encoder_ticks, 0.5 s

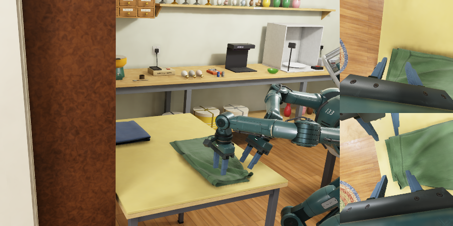R joints 102 -18 -98 72 -101 69 -120, 447 234 881, 42 24 -88, 56 -83 4, 50. L joints 110 45 -115 75 -73 82 -119, 553 311 876, 2 -3 -100, 57 -82 3, 50. Torso joints 265. Base. Camera 507 1680 1554, 18 -93 -32, -98 -20 5
3211,1840,931,2866,897,2829,687,50,3296,2555,743,2902,1219,2981,699,50,265,0,0,2048

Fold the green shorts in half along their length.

3186,1831,874,2889,824,2786,748,50,3255,2573,745,2918,1203,2922,693,53,265,0,0,2048
